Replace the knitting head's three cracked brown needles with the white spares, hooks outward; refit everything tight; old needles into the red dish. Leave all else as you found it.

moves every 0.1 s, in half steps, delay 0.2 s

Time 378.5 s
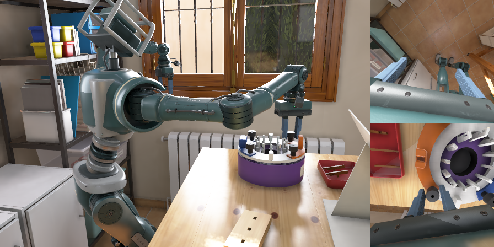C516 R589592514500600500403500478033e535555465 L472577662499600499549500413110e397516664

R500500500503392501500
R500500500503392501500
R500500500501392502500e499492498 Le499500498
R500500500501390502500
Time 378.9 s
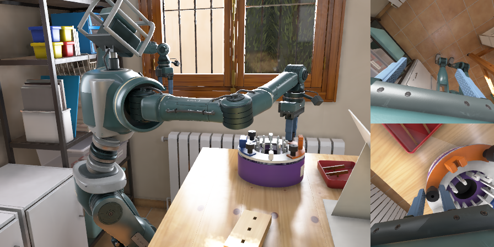C516 R589592514500600500450500413033e535556465 L472577662499600499549500413110e397516664

R500498500501390502500
R500500500501392502500
R500500500503392501500
R500500500503392501500
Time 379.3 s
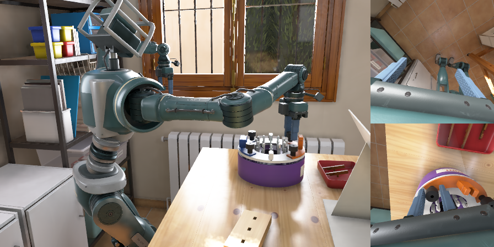C516 R589592514500600500530500405033e535555465 L472577662499600499549500413110e397516664

R500500500501392502500
R500500500501392502500
R500500500503392501500
R500502500503392501500
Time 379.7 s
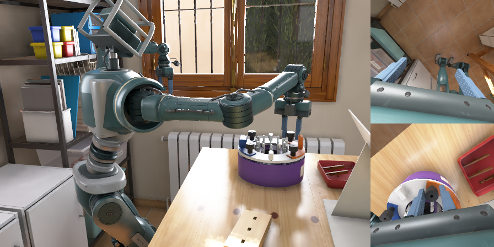C516 R589592514500600500591500457033e535555465 L472577662499600500549500413110e397516664

R500502500501392502500
R500500500500392500500e500492500
R500498500501392502500
R499498498501392502500
